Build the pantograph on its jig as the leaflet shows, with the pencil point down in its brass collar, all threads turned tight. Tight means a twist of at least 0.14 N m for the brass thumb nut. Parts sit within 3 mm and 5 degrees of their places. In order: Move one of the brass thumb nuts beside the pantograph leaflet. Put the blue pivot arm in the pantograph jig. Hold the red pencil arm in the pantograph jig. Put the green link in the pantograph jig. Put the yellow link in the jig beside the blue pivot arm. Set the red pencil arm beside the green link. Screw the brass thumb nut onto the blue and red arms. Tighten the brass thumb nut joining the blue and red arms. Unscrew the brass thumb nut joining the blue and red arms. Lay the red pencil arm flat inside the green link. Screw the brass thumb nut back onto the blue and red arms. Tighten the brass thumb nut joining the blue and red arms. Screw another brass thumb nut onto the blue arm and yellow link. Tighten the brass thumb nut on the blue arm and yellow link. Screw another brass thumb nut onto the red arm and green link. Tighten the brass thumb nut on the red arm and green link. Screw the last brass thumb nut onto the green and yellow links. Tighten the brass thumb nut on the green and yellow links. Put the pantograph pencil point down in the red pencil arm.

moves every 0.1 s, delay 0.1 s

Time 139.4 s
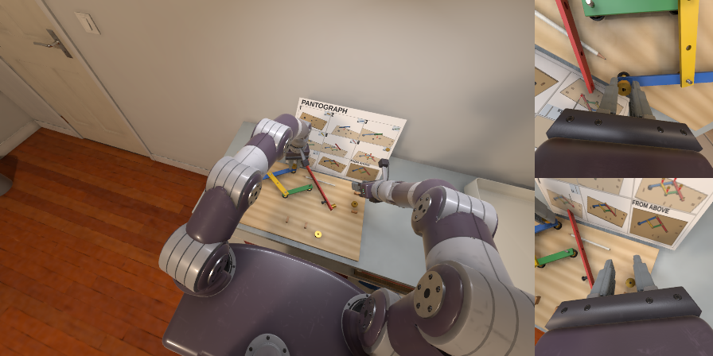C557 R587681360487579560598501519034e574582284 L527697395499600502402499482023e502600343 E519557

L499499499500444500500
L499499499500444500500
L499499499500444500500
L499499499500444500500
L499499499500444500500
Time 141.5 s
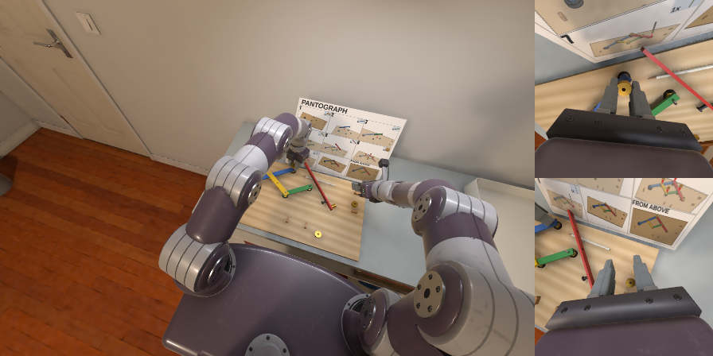C557 R587681360487579560598501519034e574582284 L527696395499600502573502431023e502599343 E519557

hold
R498500498500493495500 L499495499
R496501498501484490503e503497506 L499491499
R495501497502476486500e505495509 L499484499e497495497
R494501497502471484500 L499479500e496492496
R493503496502468482500 L497475498e496485497
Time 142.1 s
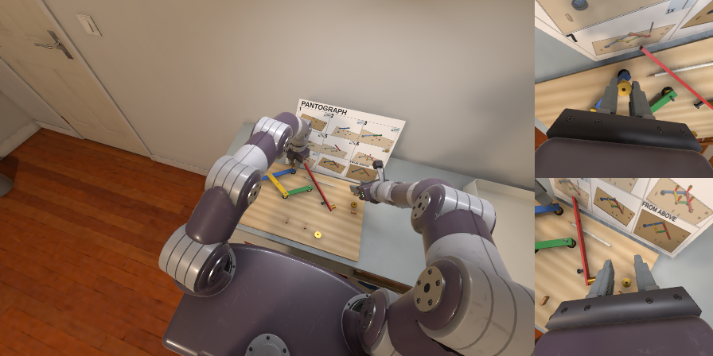C557 R586683359485580559592489538037e575583286 L527694395499600502573502431023e502598343 E519557

R494501497503467481500 L491472497500498500500
R494502496503467482500 L473481491500494500500
R493502495503467483500 L454490487499490500500
R493502496503466483500 L442495484499488500500
R493502497504466484503 L439497483499487500500
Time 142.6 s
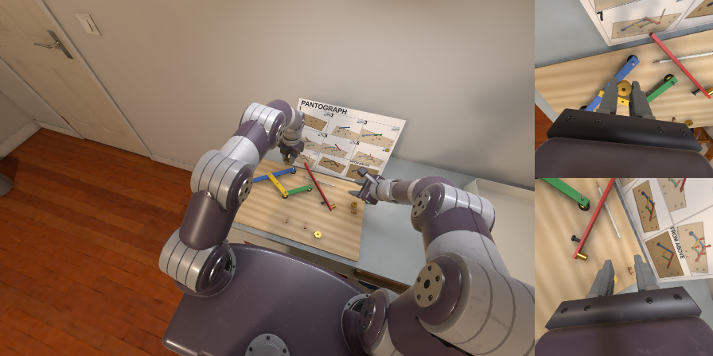C557 R582684358478583552547462580037e575583286 L517684393500600502578502437023e495584340 E519557

R494502496504466484500 L438498482499487501500
R494502496505466485500 L439498483500487501500
R494502496505466485500 L441498483500488501500
R494503496505466486500e501503505 L444498483499489501500
R494502496505465487500e501503506 L454498487499490501500
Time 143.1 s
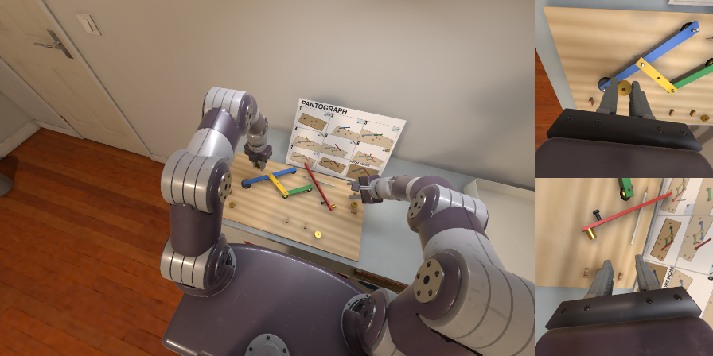C557 R580685356472586544480450584040e576586287 L486683384500600502590501456023e478573337 E519557

R495502496506465487503e501503505 L465499490500492501500
R495502496506465487500e499504504 L480499494
R494502495506465488500
R494503495506464489500e500503507 L499499499
R495502496507464489500e501502508
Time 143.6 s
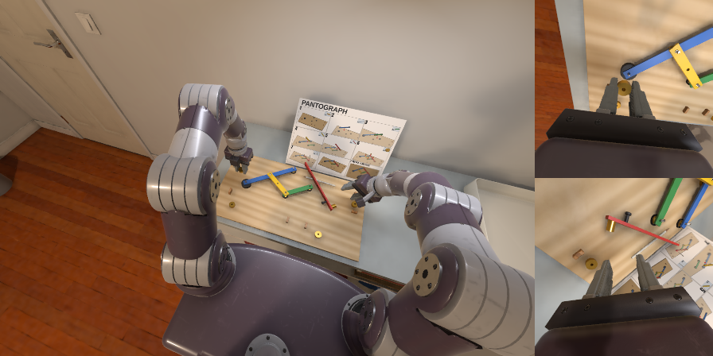C557 R577686354468588534424454547043e576587289 L471682379499600501594501466023e470569336 E519557

R495502496507464490500
R495502496507464490500
R495502496507464491500
R494502495507464492503
R495502496507464493500
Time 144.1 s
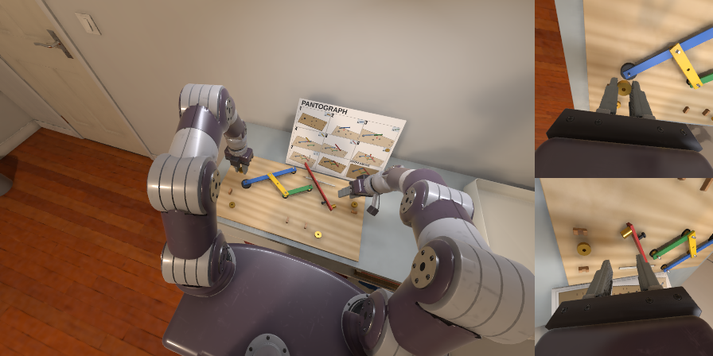C557 R574689353465591523407468483043e575589292 L471683379499600501594501466023e470570336 E519557

R495502496507464493500
R495502495507464494500e500499511 Le500501500
R495502495507463495500e502494515 Le500501499
R495502496507463495500
R495503496507463496500
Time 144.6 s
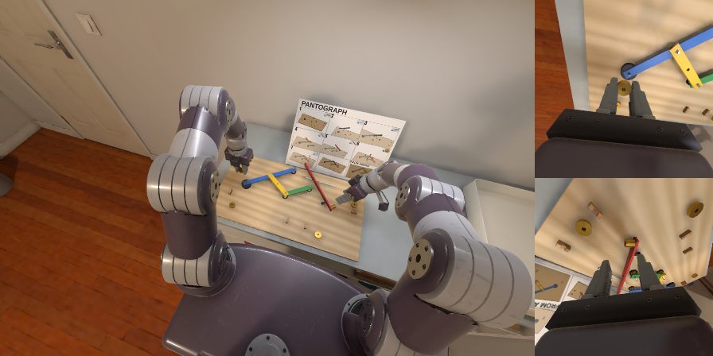C557 R572691351464593511436484425046e575591296 L471683379499600501594501466023e470571336 E519557

R495502495507463497500
R495502495507463497500
R496502496507463498500
R496502496506463499500
R496501496506467499500
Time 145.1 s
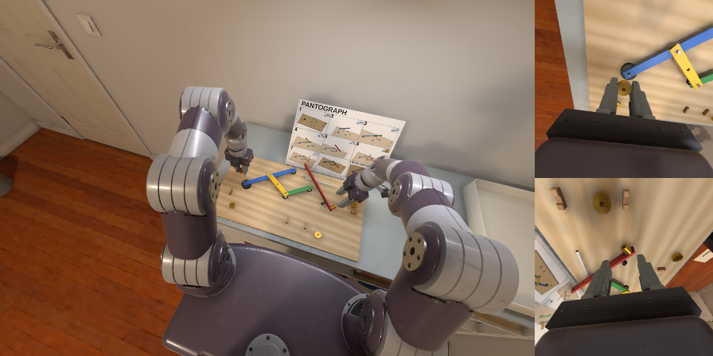C557 R569693349466594499497497400046e573593299 L471684379499600501594501466023e470571335 E519557

R497501496505473500500
R498500497503483500500
R499500498501492500500
hold
hold
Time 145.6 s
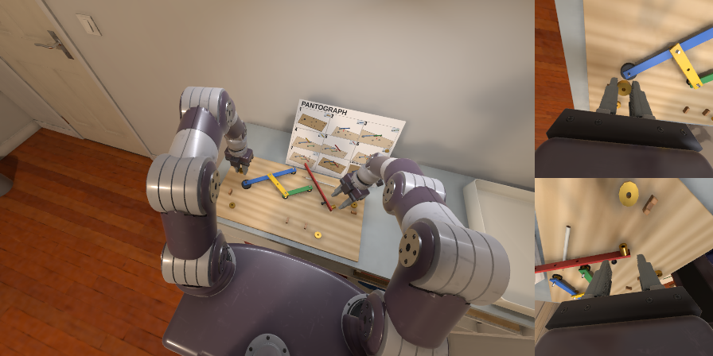C557 R568693348468594491537504407046e572595301 L471684379499600501594501466023e470571335 E519557

hold
R499507499500500500488e502500507 Le500501500
R498515499e503505510
R498520499e503508512 Le500501499
R499519499e503510510
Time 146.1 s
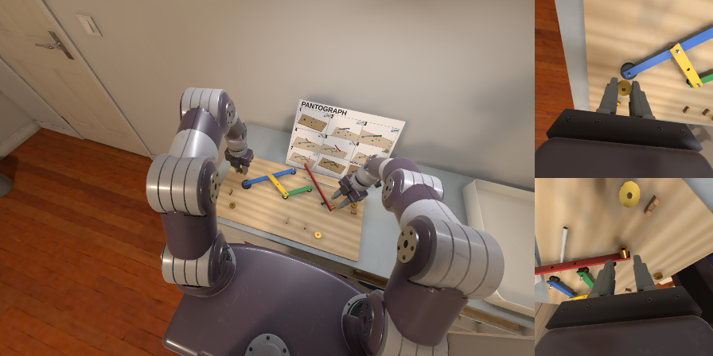C557 R567697348468594491537504407034e573596304 L471684379499600501594501466023e470572335 E519557

R500517499e503508510 Le500501499
R500515499e503508508
R500510499e502507505
R500505499e501505502
Re501502501
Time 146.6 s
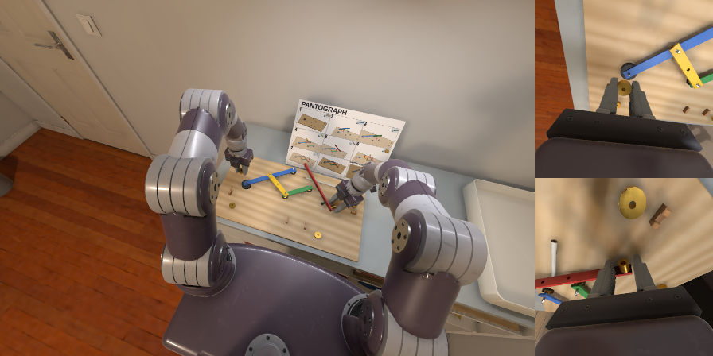C557 R567706348468594491537504407034e574600308 L471684379499600501594501466023e470572335 E519557

hold
hold
R500500499500499500466
hold
R500499499
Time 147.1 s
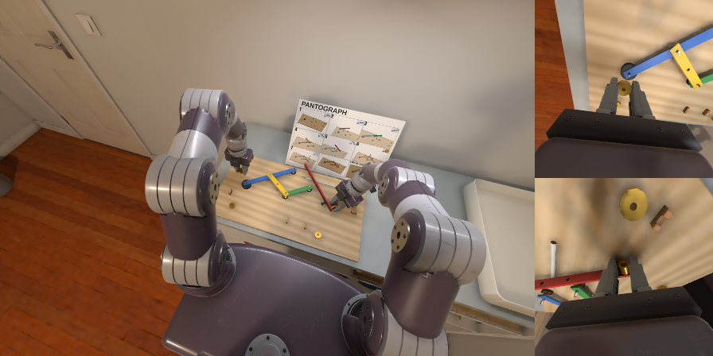C557 R567706348468594491538504408016e574600308 L471684379499600501594501466023e470572335 E519557

hold
R500497499
R500487499
R500475499e500478499 Le500501500
R500468499
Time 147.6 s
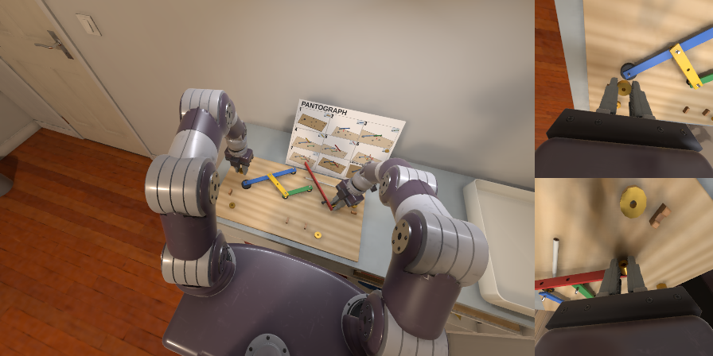C557 R567703347468594491538504408016e574599307 L471684379499600501594501466023e470572334 E519557

R500468499
R500479499
R500489500
hold
hold
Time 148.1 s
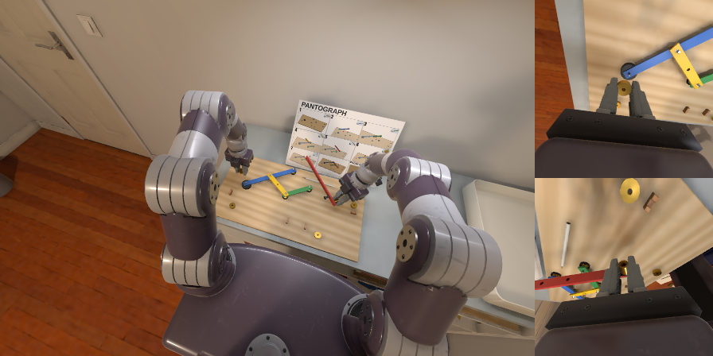C557 R567693348468594491538504408016e573589306 L471685379499600501594501466023e470573335 E519557

hold
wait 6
R503498485500499496500
R506496471500497492500
R507494465503495489500
R507494468507493486500
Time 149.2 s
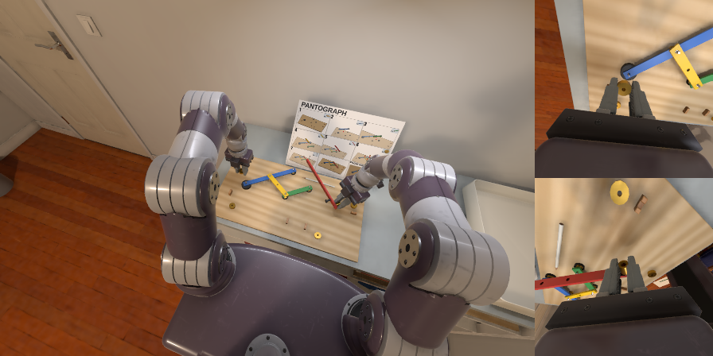C557 R568693342473596491539502408016e572585303 L471685379499600501594501466023e470573334 E519557

R506495477511493486500
R505496488513494487500
R505496496514495488500
R505496501515496488500
R503495504516496488500
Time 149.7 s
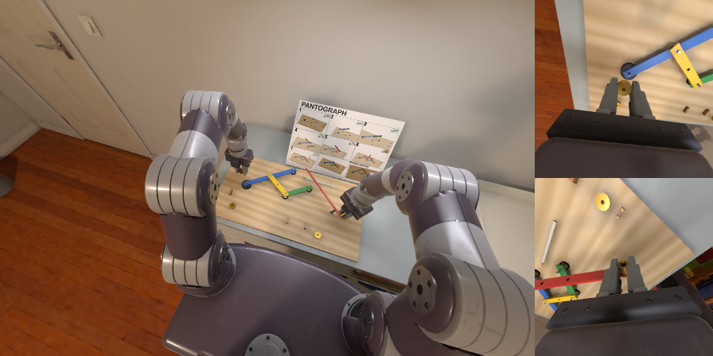C557 R572691333496600508550509414016e566575292 L472685379499600501594501466023e470573335 E519557

R501494506517497488500 Le501498504
R502494506516500488500e494483527
R504495504515503488500
R505496503516507487500
R505496505520511485500
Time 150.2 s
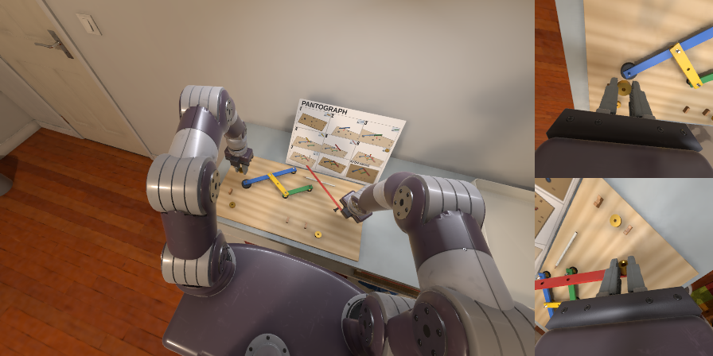C557 R575688334515595527555515418016e562572286 L472683380499600502594501466023e470570336 E519557

R505495504523513484500
R505494501522514484500e481508512
R507497490513513485500
R513499481504513484500
R512499479501511482500
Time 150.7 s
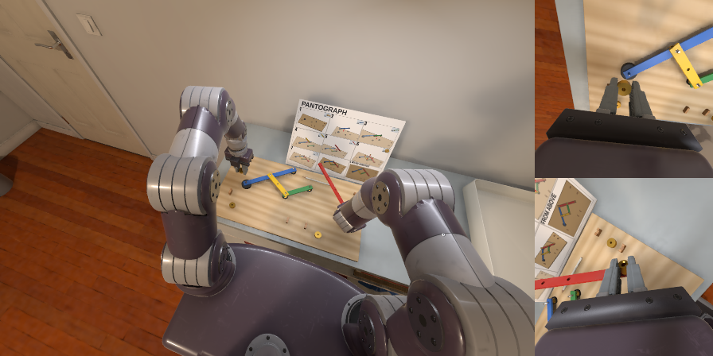C557 R580688331545580540541521411016e555575290 L472684379499600501594501466023e470571336 E519557

R509498479500508481500
R504496482499505480500
R500495486499503479500
R496494491498501479500e485520480
R494494492496500480500e496508472
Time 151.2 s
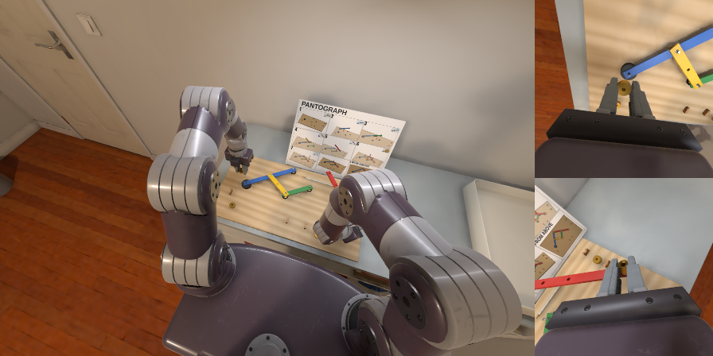C557 R584686322573559534535510407016e543584295 L472684379499600501594501466023e470571336 E519557

R494495488495499478500e495497492
R495498485497499474500e486492521
R496511489500499473500e484506528 Le501501502
R498522493504499473500e487518524
R500518496e492517512
